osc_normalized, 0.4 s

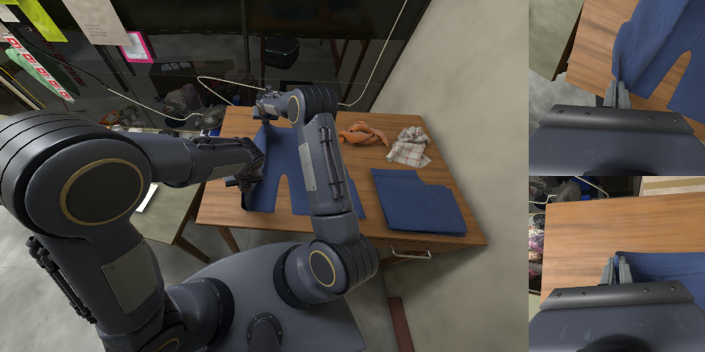R 743 -241 861, 54 -12 -83, -29 -96 -6, 8. L 380 -46 929, 25 9 -97, -6 -99 -11, 3. Base. Head -17 57. Camera 40 -22 1505, 51 -16 -84, -30 -96 0

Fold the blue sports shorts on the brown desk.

[-0.020, -0.038, 0.049, 0.020, 0.004, 0.009, 0.90, -0.063, -0.156, 0.123, 0.034, -0.027, -0.136, 0.97, 0.000, 0.000, 0.000, 0.000, 0.000]
